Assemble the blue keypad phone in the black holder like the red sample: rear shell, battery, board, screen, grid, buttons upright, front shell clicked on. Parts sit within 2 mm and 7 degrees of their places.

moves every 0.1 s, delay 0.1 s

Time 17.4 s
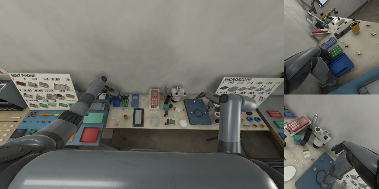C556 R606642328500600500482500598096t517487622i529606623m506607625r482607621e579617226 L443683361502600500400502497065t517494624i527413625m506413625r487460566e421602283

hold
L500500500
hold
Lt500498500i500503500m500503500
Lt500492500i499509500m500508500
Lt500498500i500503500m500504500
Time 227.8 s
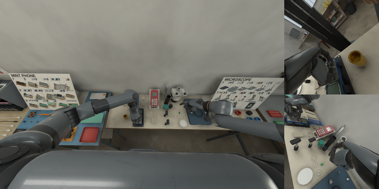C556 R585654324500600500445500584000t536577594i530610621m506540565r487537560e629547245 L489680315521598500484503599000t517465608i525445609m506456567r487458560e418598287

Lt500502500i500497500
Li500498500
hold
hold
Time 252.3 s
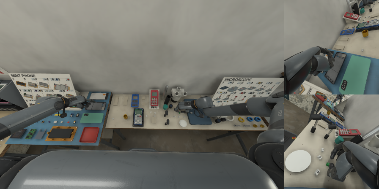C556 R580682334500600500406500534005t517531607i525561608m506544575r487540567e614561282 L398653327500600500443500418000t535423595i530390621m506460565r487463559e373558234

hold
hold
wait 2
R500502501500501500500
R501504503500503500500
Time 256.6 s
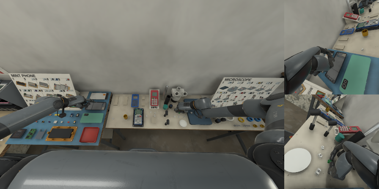C556 R580686335500600500407500537000t517536608i525556609m506544567r487541560e613564282 L397653327500600500442500419000t535423595i530390621m506460565r487463559e373558234

R500491500
R499486499
R495475499500502500500
R489464499500505500500
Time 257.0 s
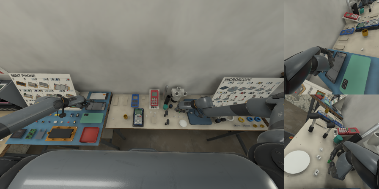C556 R580682334500600500407500537000t517536608i525556609m506544567r487541560e614561281 L397653327500600500442500419000t535423595i530390621m506460565r487463559e373558234

R479460497499509500500
R469461495499514500500
R460468495500518501500
R453476494500520501500
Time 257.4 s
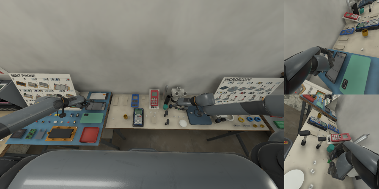C556 R571666333500600500413501550000t517536608i525556609m506544567r487541560e619549276 L397653327500600500442500419000t535423595i530390621m506460565r487463559e373558234

R451484493499521500500
R450488493500522499500
R449493494501523499500e496541493
R448496494501523500500e487544504
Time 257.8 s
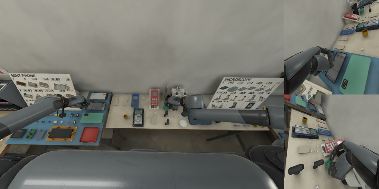C556 R550657330500600499433501575000t517536608i525556609m506544567r487541560e623558267 L397653327500600500442500419000t535423595i530390621m506460565r487463559e373558234

R446498494501523500500e480547511
R446500494501524500500e472550515
R447501494501524500500e463550517
R446502493500523500500
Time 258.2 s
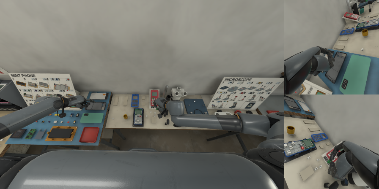C556 R528656328500600500464500593000t517536608i525555609m506544567r487541560e615577271 L397653327500600500442500419000t535423595i530390621m506460565r487463559e373558234

R447506493500522499500
R448511493500522499500e440545512
R452520493501521499500e439538507
R458528494501518499500e443530501
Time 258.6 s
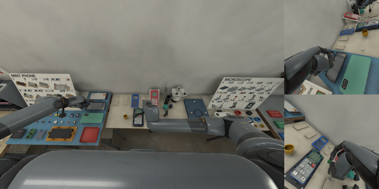C556 R507658326499600500494500600000t517537608i525555609m506544567r487541560e592598277 L397653327500600500442500419000t535423595i530390621m506460565r487463559e373558234

R471532496500512500500e458520496
R485531497500506500500e475511495
R495524498e487506496
R498517499501501501500e494503498
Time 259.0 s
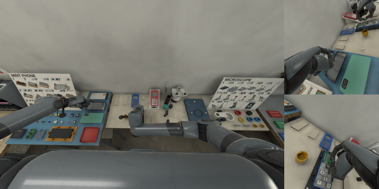C556 R492672323500600500518500598000t517536608i525555609m506544567r487541560e574608276 L398654327500600500442500419000t535423595i530390621m506460565r487463559e373558234

R500508500e499501499
R500502500500500500500
hold
hold
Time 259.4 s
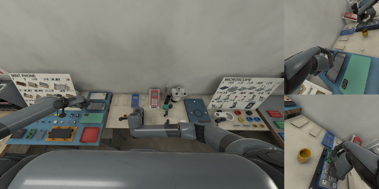C556 R491676323500600501519500598000t517536608i525555609m506544567r487541560e572609275 L397653327500600500442500419000t535423595i530390621m506460565r487463559e373558234

R500502501
R500504502
R500505501
R500505500
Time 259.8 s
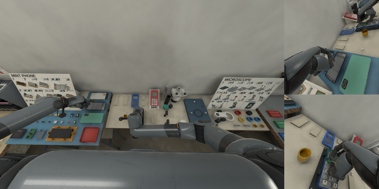C556 R491677324500600500519500598000t517536608i525555609m506544567r487541560e571609275 L397653327500600500442500419000t535423595i530390621m506460565r487463559e373558234

R500505500
R500504500
hold
hold
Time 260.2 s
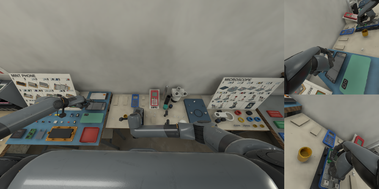C556 R491679324500600500519500598000t517536608i525555609m506544567r487541560e571609275 L398654327500600500442500419000t535423595i530390621m506460565r487463559e373558234

hold
Rt501502499i500498499
Rt500501500i500499500
Rt500499500i500501500
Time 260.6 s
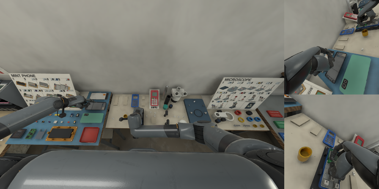C556 R491679324500600500519500598000t517536608i525555609m506544567r487541560e571609275 L397654327500600500442500419000t535423595i530390621m506460565r487463559e373558234

Rt500498500i500502500
Rt500497500i500503500
R500500500t500497500i500503500
Rm500500503r500500502
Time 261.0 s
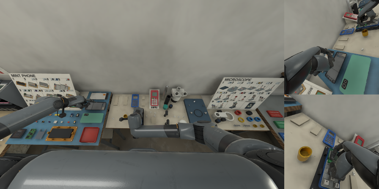C556 R491680324500600500519500598000t517535608i525557609m506544567r487541560e571609275 L398654327500600500442500419000t535423595i530390621m506460565r487463559e373558234

Ri500502500m500500505r500499504
Ri500501500m500500506r500499505
Rt501500500m500500505r500500504
Rr500500503
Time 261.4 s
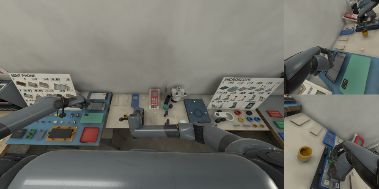C556 R491680324500600500519500598003t517533608i525560609m506543572r487540564e571609275 L398654327500600500442500419000t535423595i530390621m506460565r487463559e373558234

hold
hold
R500491500t500496500i501504500
R501481500
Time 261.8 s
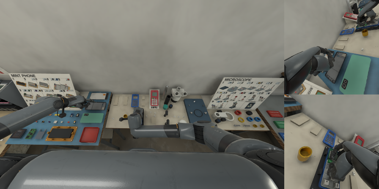C556 R491679324500600500519500598003t517533608i525560609m506543574r487540566e571609275 L397654327500600500442500419000t535423595i530390621m506460565r487463559e373558234

R505471500500501500500
R512465500500503500500i500502500e515494503
R526468500499506500500e522493500
R539477500499509499500e529493493
